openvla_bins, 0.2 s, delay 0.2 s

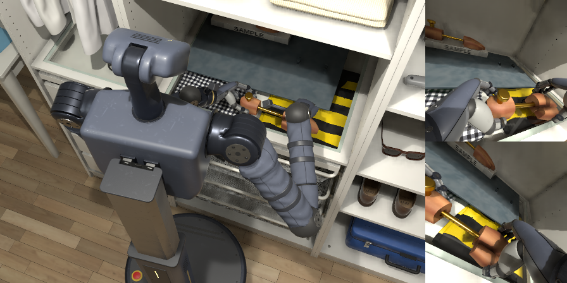R 286 -69 1703, 3 50 86, 41 -79 45, 73, tips 15 1 125, 20 90 125, 4 89 125, -13 89 121, -28 87 109. L 126 -132 1743, 79 53 31, -37 81 -45, 46, tips 15 -16 124, 24 -76 125, 6 -78 125, -10 -43 56, -22 -42 51. Base. Camera 2424, -4 -50 -86

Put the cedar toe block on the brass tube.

128 128 128 128 128 128 215 128 125 128 128 131 128 128 131 128 128 131 128 128 129 128 128 128 129 128 128 128 139 128 131 128 128 125 128 128 125 128 128 128 128 128 128 128 128 128 128
